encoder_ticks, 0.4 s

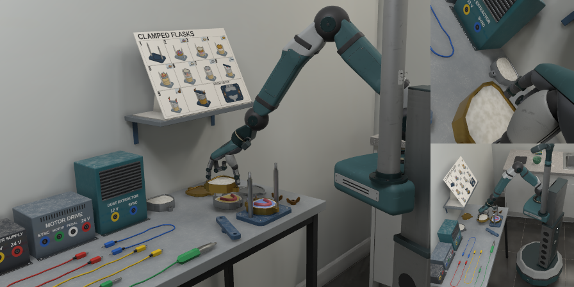R joints -44 33 113 -5 -4, 453 399 122, 4 -2 -100, 68 73 2, 59, tips 14 -3 125, 16 96 126, 6 45 63. Torso joints 699. Base. Camera -972 971 615, 91 -35 -23, -37 -93 -4
1546,2427,3339,1993,2005,59,14,-3,125,16,96,126,6,45,63,699,0,0,2048

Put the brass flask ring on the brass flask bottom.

1600,2244,3489,2027,2023,44,18,41,122,18,52,122,6,45,64,699,0,0,2048
